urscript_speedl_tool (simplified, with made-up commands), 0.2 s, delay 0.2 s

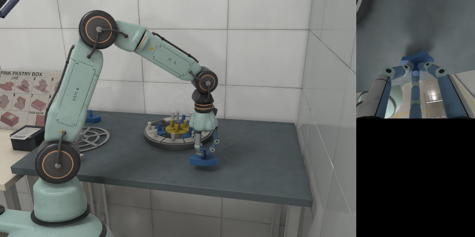R 74 527 1003, 0 100 -1, 53 -1 -85, 10, tips 0 -13 147, 11 7 147, -11 6 146. Base. Camera 600, -1 37 93, 100 2 0

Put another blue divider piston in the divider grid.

speedl(in_tool([0.010, -0.205, -0.080, -0.01, 0.01, 0.22]), a=5)
rq_move(255)
set_thumb([0.000, 0.010, -0.010])
set_index([-0.015, -0.005, -0.015])
set_middle([0.015, -0.005, -0.010])
set_base([0.000, 0.000, 0.00])
